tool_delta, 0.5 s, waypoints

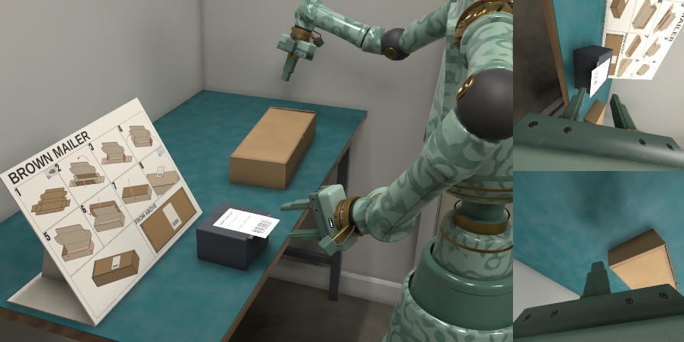R 95 539 1801, -33 93 -18, 75 14 -65, 0. L 71 575 979, -73 39 56, -30 -92 25, 45. Base. Camera 688, 0 43 90, 100 -1 0

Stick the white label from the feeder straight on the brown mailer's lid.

R500500500500500500501 L498481544471500499496 B500500500
